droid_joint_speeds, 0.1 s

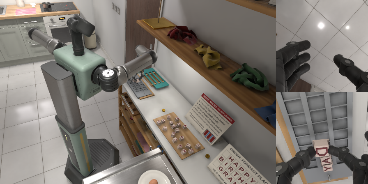R joints 97 10 -112 74 -71 16 3, 583 -50 106, -5 3 -100, -87 48 6, 17, tips 0 -19 143, 23 78 145, 0 16 145, -23 79 145. L joints 44 98 -86 84 -49 10 1, 250 700 -5, -1 0 -100, -19 98 0, 40, tips 0 29 145, 23 -28 147, 0 -28 147, -23 -28 147. Torso joints 804. Base. Camera -474 -857 1104, 60 45 -66, 64 -76 6

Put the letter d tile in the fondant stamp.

[-0.05, -0.20, -0.06, -0.23, 0.06, 0.04, -0.21, 0.98, 0.000, 0.000, 0.000, 0.000, 0.000, 0.000, 0.000, 0.000, 0.000, 0.000, 0.000, 0.000, 0.00, 0.01, 0.00, 0.03, 0.00, -0.02, 0.01, 0.68, 0.000, 0.000, 0.000, 0.000, 0.000, 0.000, 0.000, 0.000, 0.000, 0.000, 0.000, 0.000, 0.000, 0.000, 0.000, 0.00]
